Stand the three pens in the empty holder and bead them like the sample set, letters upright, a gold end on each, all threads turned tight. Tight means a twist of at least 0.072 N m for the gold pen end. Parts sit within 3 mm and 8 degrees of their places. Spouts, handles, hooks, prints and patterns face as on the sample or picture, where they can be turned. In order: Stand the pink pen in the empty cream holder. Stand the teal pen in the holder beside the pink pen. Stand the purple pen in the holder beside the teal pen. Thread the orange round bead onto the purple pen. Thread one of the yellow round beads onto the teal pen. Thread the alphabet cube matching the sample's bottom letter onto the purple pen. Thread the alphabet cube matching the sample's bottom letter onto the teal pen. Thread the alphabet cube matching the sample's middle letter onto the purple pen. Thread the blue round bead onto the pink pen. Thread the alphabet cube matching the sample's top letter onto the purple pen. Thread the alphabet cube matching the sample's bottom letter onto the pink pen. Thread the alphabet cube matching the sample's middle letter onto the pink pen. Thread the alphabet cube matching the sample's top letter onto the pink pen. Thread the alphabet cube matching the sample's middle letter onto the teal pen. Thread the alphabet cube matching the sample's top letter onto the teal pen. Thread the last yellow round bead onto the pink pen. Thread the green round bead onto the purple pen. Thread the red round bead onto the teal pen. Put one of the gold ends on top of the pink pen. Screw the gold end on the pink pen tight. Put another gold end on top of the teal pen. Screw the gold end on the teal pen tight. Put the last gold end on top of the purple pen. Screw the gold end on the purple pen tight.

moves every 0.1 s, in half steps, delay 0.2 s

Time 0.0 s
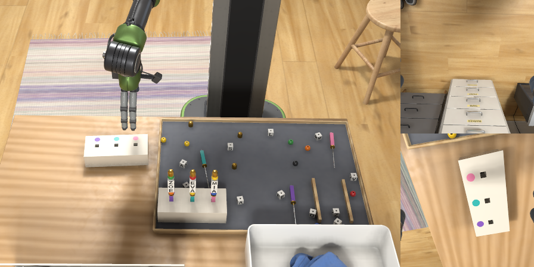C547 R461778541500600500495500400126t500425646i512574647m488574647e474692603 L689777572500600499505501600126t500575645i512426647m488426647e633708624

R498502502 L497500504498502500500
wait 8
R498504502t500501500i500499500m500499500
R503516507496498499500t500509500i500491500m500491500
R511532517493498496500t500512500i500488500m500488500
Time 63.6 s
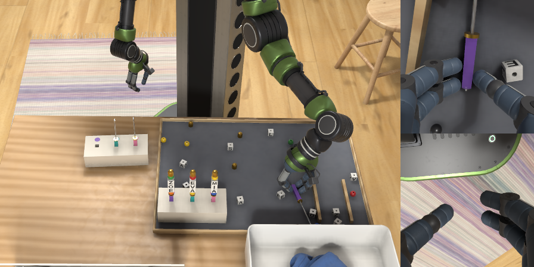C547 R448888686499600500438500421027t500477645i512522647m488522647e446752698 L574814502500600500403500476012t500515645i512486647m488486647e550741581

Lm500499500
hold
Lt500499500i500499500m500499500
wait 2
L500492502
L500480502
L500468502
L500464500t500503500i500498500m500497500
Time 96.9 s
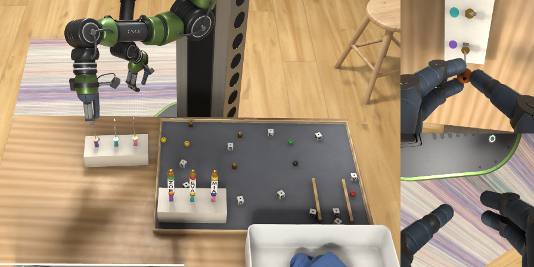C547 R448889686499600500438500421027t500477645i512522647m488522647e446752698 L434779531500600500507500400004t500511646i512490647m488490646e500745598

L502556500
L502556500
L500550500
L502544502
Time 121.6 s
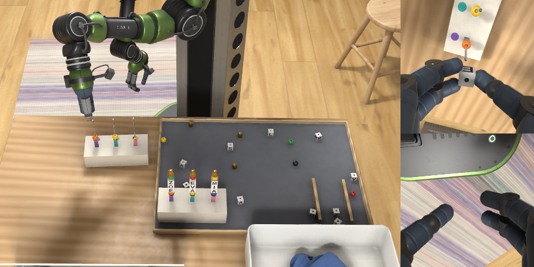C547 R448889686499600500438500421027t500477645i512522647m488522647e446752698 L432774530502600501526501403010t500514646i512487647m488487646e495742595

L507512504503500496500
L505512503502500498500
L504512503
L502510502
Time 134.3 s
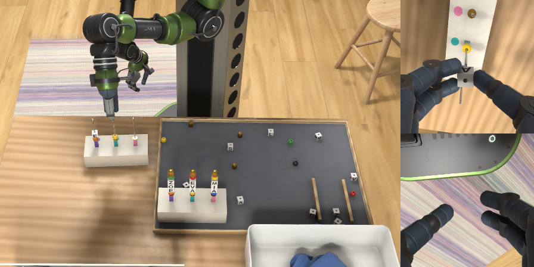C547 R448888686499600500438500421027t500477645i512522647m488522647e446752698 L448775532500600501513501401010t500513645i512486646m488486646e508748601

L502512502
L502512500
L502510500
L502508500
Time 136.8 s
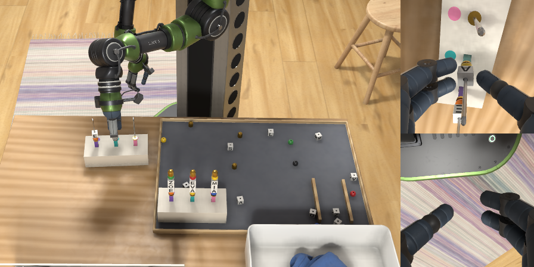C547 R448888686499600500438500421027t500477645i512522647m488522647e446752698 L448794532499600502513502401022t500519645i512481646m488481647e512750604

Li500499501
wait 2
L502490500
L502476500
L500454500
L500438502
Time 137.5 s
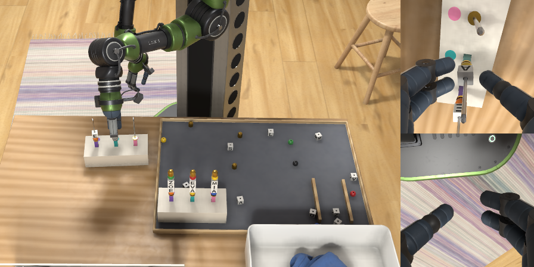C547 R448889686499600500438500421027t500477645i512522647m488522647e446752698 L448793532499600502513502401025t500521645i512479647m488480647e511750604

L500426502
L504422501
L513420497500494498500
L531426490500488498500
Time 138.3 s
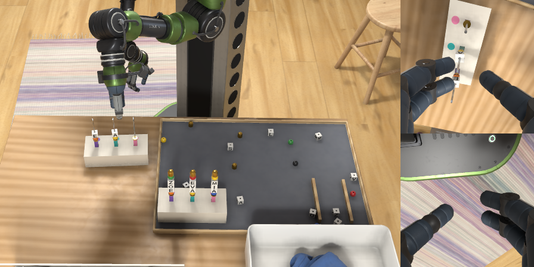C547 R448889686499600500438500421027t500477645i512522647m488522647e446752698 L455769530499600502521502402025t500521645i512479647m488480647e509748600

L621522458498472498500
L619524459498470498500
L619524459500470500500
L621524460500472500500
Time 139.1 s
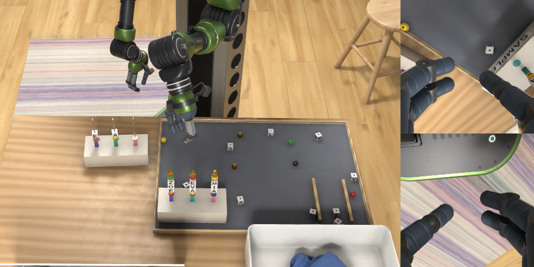C547 R448888686499600500438500421027t500477645i512522647m488522647e446752698 L498776514499600501555501416025t500521645i512479647m488480647e521751602

L621522460498472498500
L619520459498470498500
L619522459498470500500
L619522459498472500500
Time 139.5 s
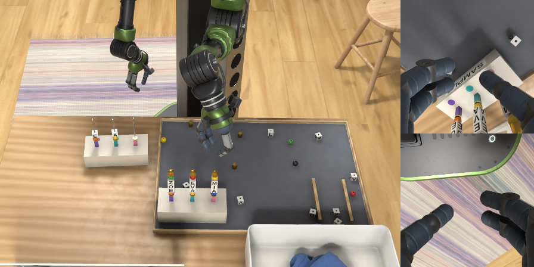C547 R448888686499600500438500421027t500477645i512522647m488522647e446752698 L520780505499600501569501427025t500521645i512479647m488480647e525750599

L621522460498472498500
L619522459498472498500
L619520459498472498500
L619520459498472498500
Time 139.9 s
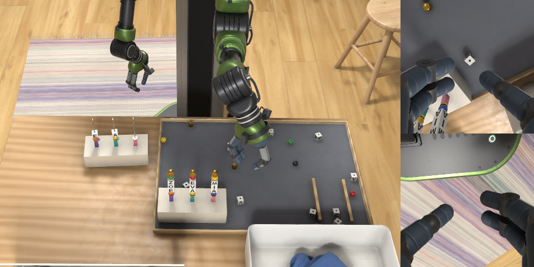C547 R448888686499600500438500421027t500477645i512522647m488522647e446752698 L542784497499600501581501441025t500521645i512479647m488480647e528749593

L619520459498472498500
L619522459498472500500
L614520461498472500500
L605518465500474498500
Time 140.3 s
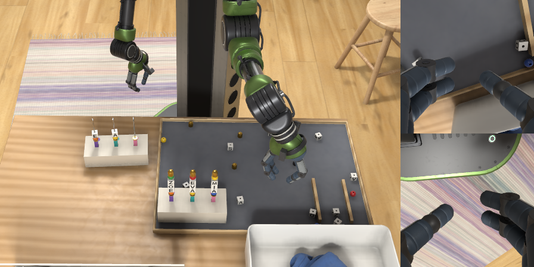C547 R448888686499600500438500421027t500477645i512522647m488522647e446752698 L563788489500600500590500456025t500521645i512479647m488480647e534745583

L583514472500480498500
L559510482498486498500
L532506492498492500500
hold
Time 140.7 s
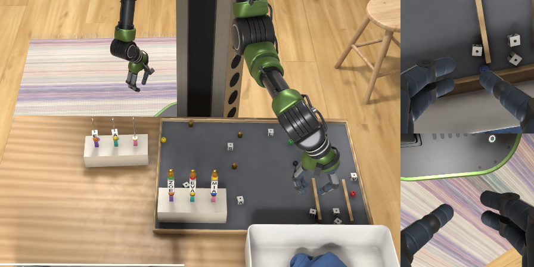C547 R448888686499600500438500421027t500477645i512522647m488522647e446752698 L581791482500600501595500470025t500521645i512479647m488480647e542739572

hold
hold
hold
hold
L498500502
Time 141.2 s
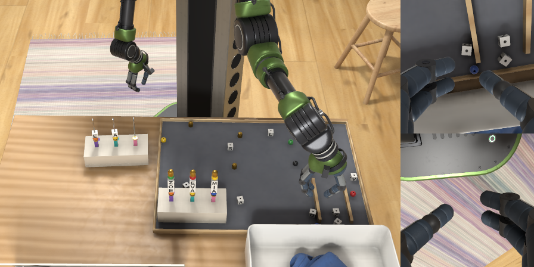C547 R448888686499600500438500421027t500477645i512522647m488522647e446752698 L584792482500600500596500473025t500521645i512479647m488480647e543737570

hold
L498498502
hold
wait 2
R500506502 L500502502
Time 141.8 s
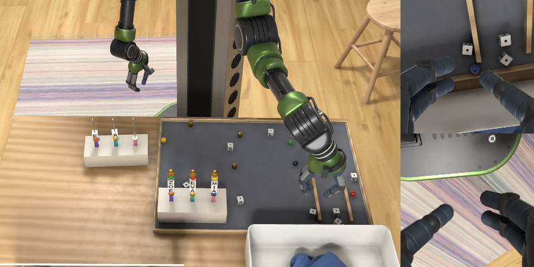C547 R448888686499600500438500421027t500477645i512522647m488522647e446752698 L584792481500600500596500473025t500521645i512479647m488480647e543737570

R500514502e502510509 L499512504e500510500
R500530502e502526509 L499528504e500528500
R500548500e501542504 L499544504e500542500
R500556500e501548504 L500550502e500548500
R500550500e503548513 L500544502e500548500
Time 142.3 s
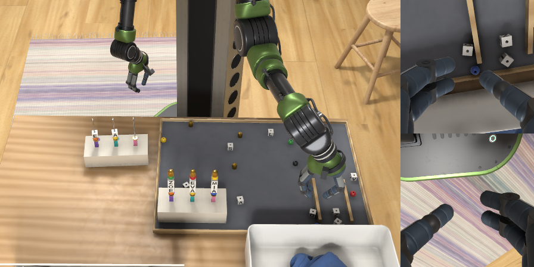C547 R448890686499600500438500421027t500477645i512522647m488522647e446754697 L583794481500600500596500473025t500521645i512479647m488480647e543739570

R500536502e505534517 L500530502e500536500
hold
hold
hold
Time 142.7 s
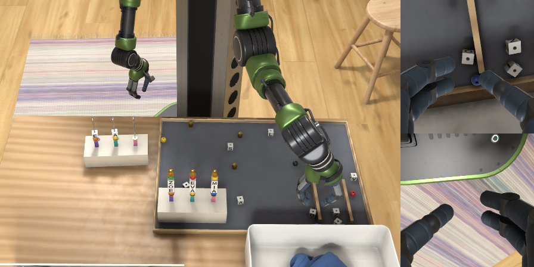C547 R448899686499600500438500421027t500477645i512522647m488522647e446762698 L583802481500600500596500473025t500521645i512479647m488480647e543747570

R500504502 L500502502
hold
hold
L500500502498494500500i500501500m500501500
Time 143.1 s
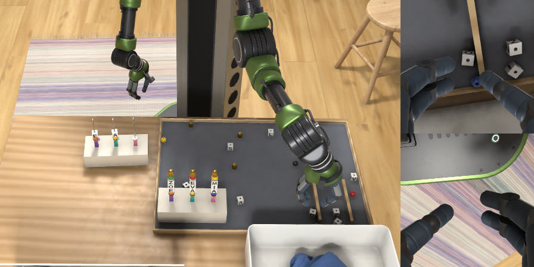C547 R448899686499600500438500421027t500477645i512522647m488522647e446763698 L583802482500600500596500473025t500521645i512479647m488480647e543748570

L500500502498486500500
L499502504496476499500
L499504504496468499500
L499506504496462501500
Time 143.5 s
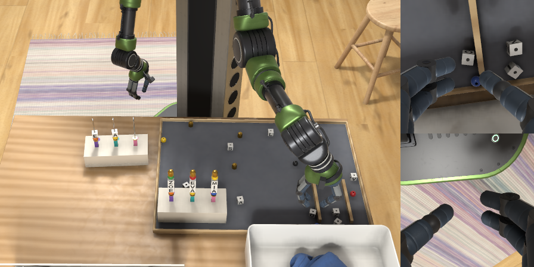C547 R448899686499600500438500421027t500477645i512522647m488522647e446763698 L583802481500600499597500476024t500521645i512480647m488480647e543748569

L500504502496458501500
L498504502496456501500
L497506504494456501500
L499504504494456501500
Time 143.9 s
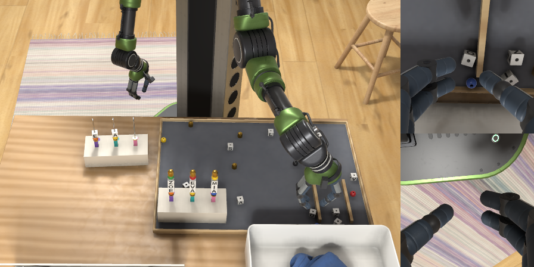C547 R448899686499600500438500421027t500477645i512522647m488522647e446763698 L583803482500600497600500498024t500521645i512480647m488481647e543746567

L499506504496458501500
L497504504496458501500
L497506504496456501500
L497504504494456501500
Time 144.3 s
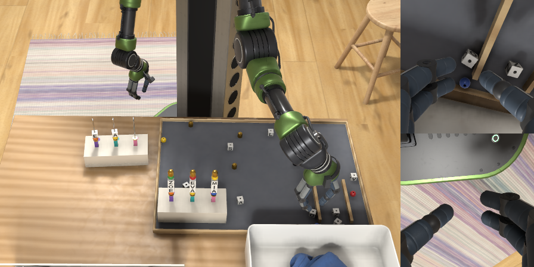C547 R448899686499600500438500421027t500477645i512522647m488522647e446763698 L583804482501600493597501526024t500521645i512480647m488481647e544744564

L497504504496456501500
L497506504496456501500
L499504504496456501500
L499506504496458501500
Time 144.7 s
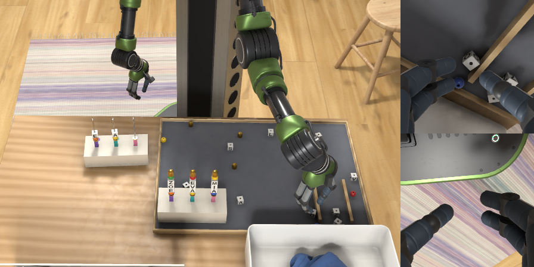C547 R448899686499600500438500421027t500477645i512522647m488522647e446763698 L583805482503600491586503551024t500521645i512480647m488481647e544742561

L499504504496458501500
L497504504494456501500
L497506504494456501500
L497506504496456501500
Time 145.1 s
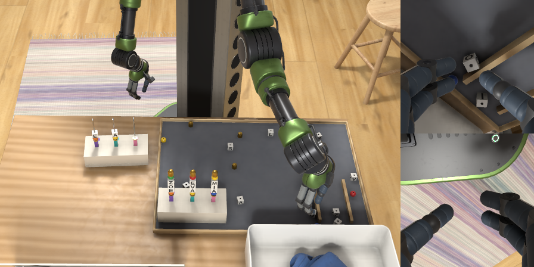C547 R448899686499600500438500421027t500477645i512522647m488522647e446763698 L582806482505599489569505572024t500521645i512480647m488481647e546739558

L500504502496458501500
L499504504496458501500
L497506504496462501500
L498518502496472501500
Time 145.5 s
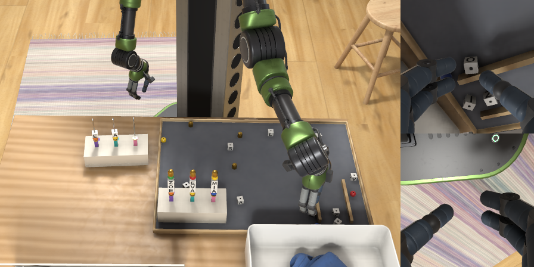C547 R448899686499600500438500421027t500477645i512522647m488522647e446763698 L582807482508599487546508588024t500521645i512480647m488481647e547736556

L498532502
L500536502498494500500
L500530502
L500518502
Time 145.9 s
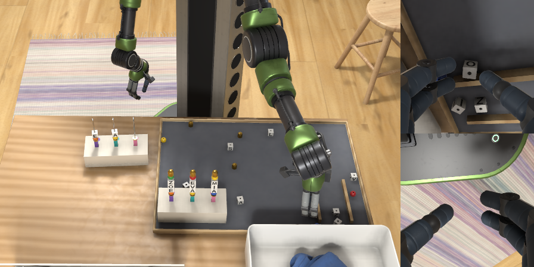C547 R448899686499600500438500421027t500477645i512522647m488522647e446763698 L582810482510599487529510595024t500521645i512480647m488481647e548734554

hold
hold
Lt500496500i500505500m500505500
Li500506500
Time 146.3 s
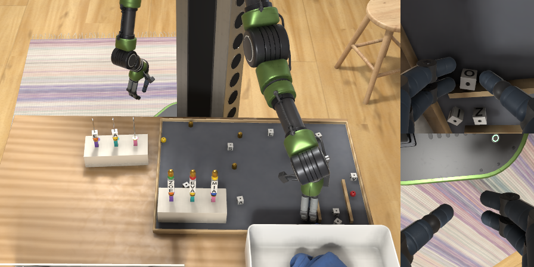C547 R448899686499600500438500421027t500477645i512522647m488522647e446763698 L582814482510599486528510595024t500521645i512480647m488481647e548733552

Lt500496501i500506500m500506500
Lt500496501i500506500m500506500
Lt500495500i500506500m500506500
Lt500494500i500506500m500506500
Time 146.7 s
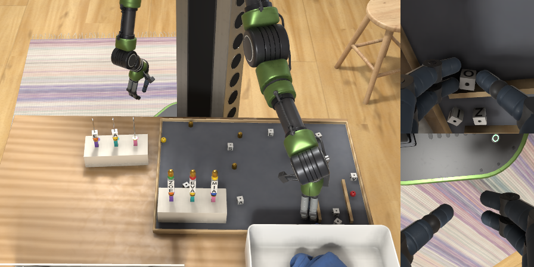C547 R448899686499600500438500421027t500477645i512522647m488522647e446763698 L582814482510599487528510595015t500518646i512486647m488486647e548733552

Lt500499499i500506499m500501499
Li500506500
Lt500495498i500502499m500506498
Lt500492497i500502498m500508497
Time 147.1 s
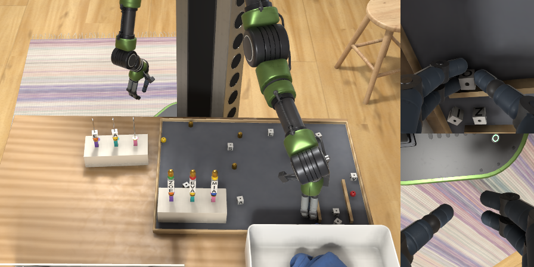C547 R448899686499600500438500421027t500477645i512522647m488522647e446763698 L582813482510599487528510595009t500515646i512492647m488487648e548733552

Lt500493498m500508498
Li500501499
L500500502500502500500
L495500505500516500500
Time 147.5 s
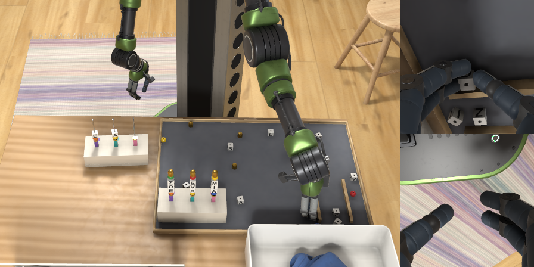C547 R448899686499600500438500421027t500477645i512522647m488522647e446763698 L582814482510599486528510595006t500514645i512495645m488487647e548733553

L489500506500530500500
L484500509500540500500
L484500509500542500500
L484500509500544500500
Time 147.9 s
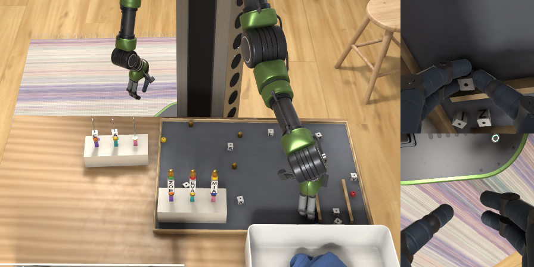C547 R448899686499600500438500421027t500477645i512522647m488522647e446763698 L581814483508599486539510591005t500514645i512495645m488487648e547735555

L486502507500544500500
L486502507500544500500
L486502507500542500500
L487500505500542498500
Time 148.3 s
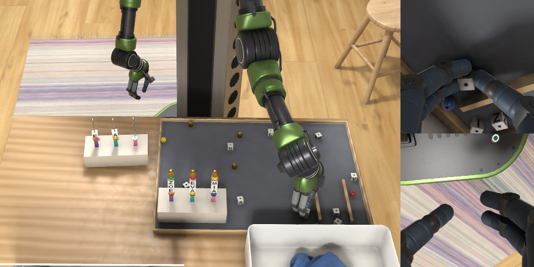C547 R448899686499600500438500421027t500477645i512522647m488522647e446763698 L578814484504599484563510577005t500513645i512495645m488487648e544741561

L489500506500544498500
L491502506500544500500
L491500506500544500500
L492502507498542500500
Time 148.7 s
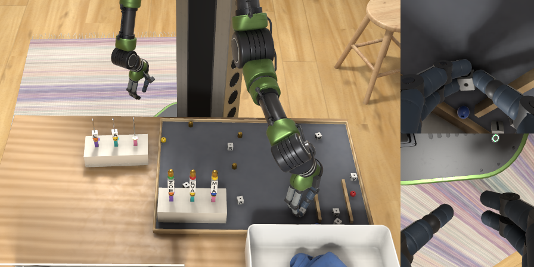C547 R448899686499600500438500421027t500477645i512522647m488522647e446763698 L575814484500599484581509557005t500513645i512495645m488487648e542746566

L493500505498542500500
L495502505500542500500
L497500504500542500500t500497499m500507498
L497502504500528500500t500499500m500502499
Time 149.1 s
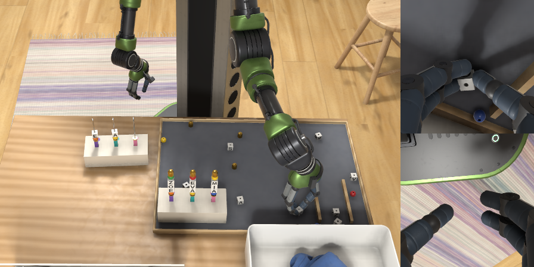C547 R448899686499600500438500421027t500477645i512522647m488522647e446763698 L574814485496599484594510533005t500513645i512495645m488487648e540749571

Lt500501500i500499500m500499500
Lt500502500i500497500m500498500
Lt500503500i500496500m500497500
Lt500505500i500495500m500496500
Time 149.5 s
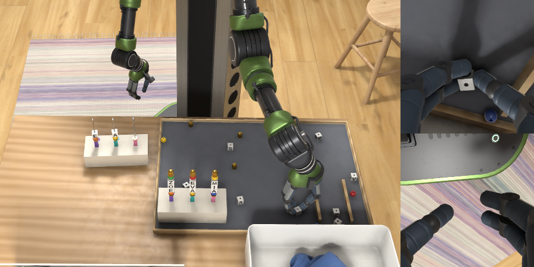C547 R448899686499600500438500421027t500477645i512522647m488522647e446763698 L573814485493599486598509518007t500515645i512495645m488486648e540751574

Lt500508500i500489501m500494499
Lt500509500i500490501m500496499
Lt500508500i500491501m500498499
Lt500506501
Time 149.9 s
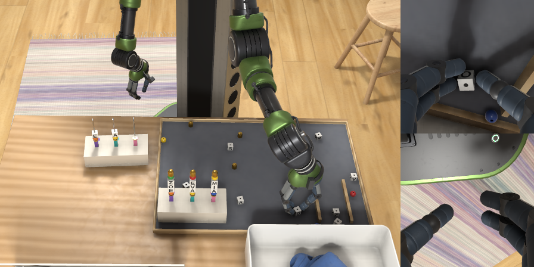C547 R448899686499600500438500421027t500477645i512522647m488522647e446763698 L573814485493599486598509518018t500519645i512487645m488481647e540751574

hold
hold
L502502500502498500500
L502502498504492499500
L501502496509486496500t500502501
